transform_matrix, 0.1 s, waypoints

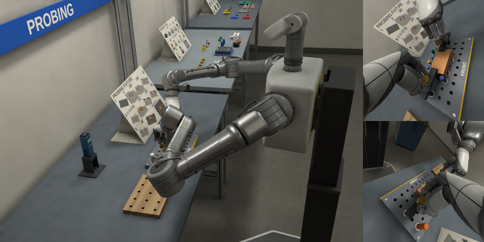R 596 -115 97, 2 0 -100, -46 89 -1, 25, tips 15 30 134, 26 71 136, 6 71 136, -11 43 71. L 568 65 98, -1 0 -100, -84 54 1, 24, tips 15 -31 134, 26 -71 135, 7 -70 135, -11 -43 72. Base. Camera -111 1297 1000, 38 -79 -48, -91 -41 -5
right matrix: -0.890 -0.456 0.016 0.596 -0.456 0.890 -0.001 -0.115 -0.014 -0.008 -1.000 0.097; gripper: 0.025; thumb: 0.015 0.030 0.134; index: 0.026 0.071 0.136; middle: 0.006 0.071 0.136; ring: -0.011 0.043 0.071
left matrix: -0.541 -0.841 -0.013 0.568 -0.841 0.541 -0.004 0.065 0.010 0.009 -1.000 0.098; gripper: 0.024; thumb: 0.015 -0.031 0.134; index: 0.026 -0.071 0.135; middle: 0.007 -0.070 0.135; ring: -0.011 -0.043 0.072
base: 0.000 0.000 0.000

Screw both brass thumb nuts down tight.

right matrix: -0.680 -0.733 0.003 0.596 -0.733 0.680 -0.001 -0.114 -0.002 -0.003 -1.000 0.098; gripper: 0.020; thumb: 0.016 0.035 0.133; index: 0.025 0.067 0.135; middle: 0.006 0.068 0.134; ring: -0.011 0.044 0.070
left matrix: -0.222 -0.975 0.000 0.569 -0.975 0.222 0.003 0.064 -0.003 0.001 -1.000 0.098; gripper: 0.022; thumb: 0.015 -0.033 0.134; index: 0.025 -0.070 0.135; ring: -0.011 -0.044 0.071
